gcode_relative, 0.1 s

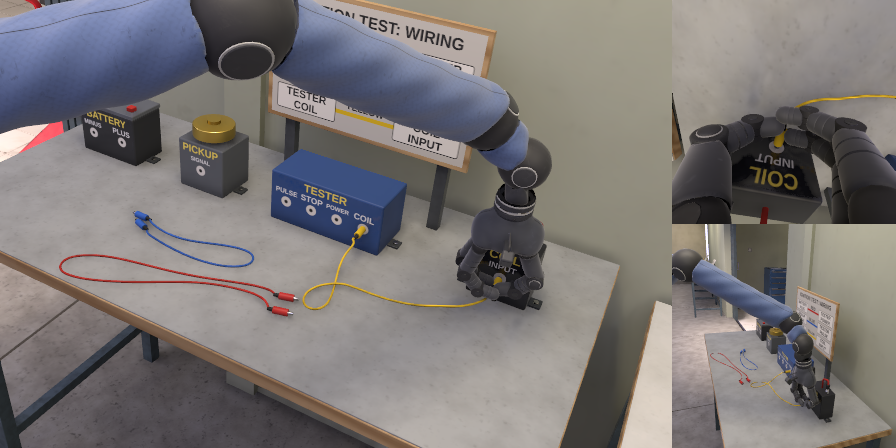R 83 -1230 48, 9 -8 -99, 55 84 -1, 0, tips 0 -11 159, 15 0 159, -15 11 161. Base. Camera -716 -642 778, 79 -29 -55, -30 -95 8

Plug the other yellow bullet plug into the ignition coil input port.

G91 G1 X2.0 Y-1.3 Z0.4 A0.0 B0.0 C0.0 S0.6
M100 (thumb) 0.0 1.0 -1.0
M100 (index) 0.0 -1.1 -1.4
M100 (middle) 0.0 -1.3 -1.8
